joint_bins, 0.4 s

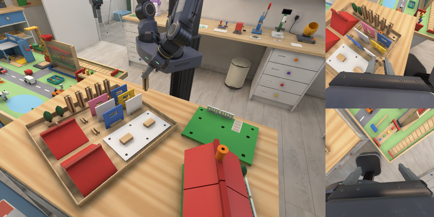R joints -9 6 -4 111 -21 67 14, 373 -243 1049, 0 0 -100, 0 -100 0, 110. L joints 65 6 13 120 33 45 -119, 337 387 963, 46 -38 -81, -64 -77 0, 23. Torso joints 527. Base. Camera 619 1011 1345, -40 -65 -65, -87 49 4

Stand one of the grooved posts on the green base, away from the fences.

128 128 128 128 128 128 128 255 157 138 103 107 149 140 113 1 128 128 128 128
